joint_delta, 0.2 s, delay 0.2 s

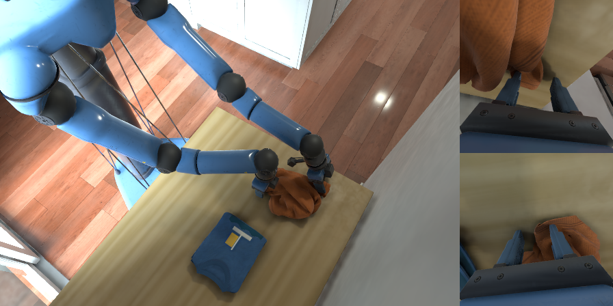R joints -22 37 67 0 -104 24, 603 -2 17, 1 1 -100, 4 100 1, 49. L joints -9 54 34 -5 -65 15, 785 119 22, 38 2 -92, -7 100 -1, 55. Torso joints 581. Base. Camera 757 -416 1135, -26 38 -89, 87 49 -5

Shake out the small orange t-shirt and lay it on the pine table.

R498503485495506501493 L500514465498514501491 B500500500
